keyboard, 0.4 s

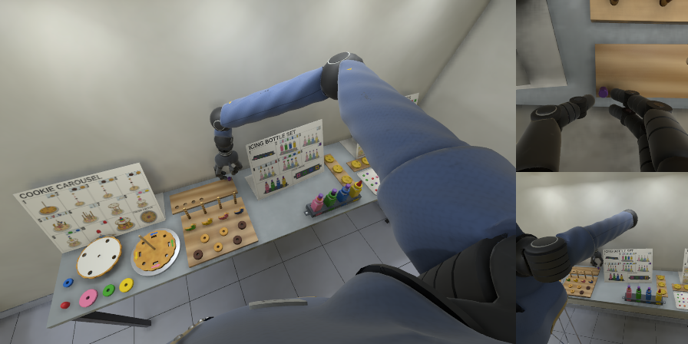R -148 816 661, -3 99 11, -95 0 -32, 24, tips 0 -24 177, 15 23 178, -15 23 178. Base. Head -15 50. Camera 883, 0 77 64, 100 0 0

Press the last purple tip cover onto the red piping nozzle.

> d3 f1 x1
